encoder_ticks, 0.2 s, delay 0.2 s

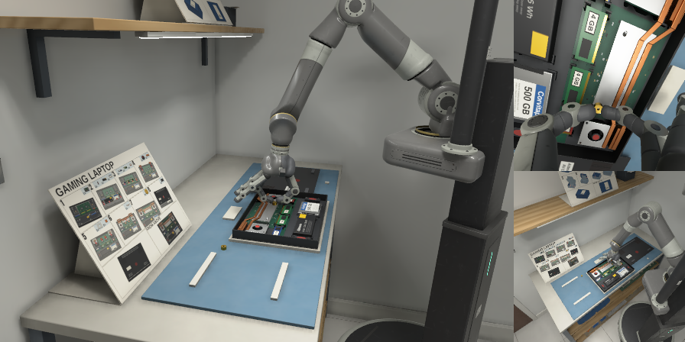R joints -35 43 5 114 -13 22 -5, 447 317 45, 5 5 -100, 71 70 7, 7, tips 0 -18 158, 30 126 156, 0 13 160, -30 126 155. Torso joints 873. Base. Camera -390 1315 593, 64 -70 -32, -73 -68 2
1655,2533,2104,3350,1897,2300,1988,7,0,-18,158,30,126,156,0,13,160,-30,126,155,873,0,0,2048

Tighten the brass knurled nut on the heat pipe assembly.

1492,2542,1935,3340,2111,2323,2413,0,0,-12,155,30,127,156,0,4,156,-30,127,155,873,0,0,2048
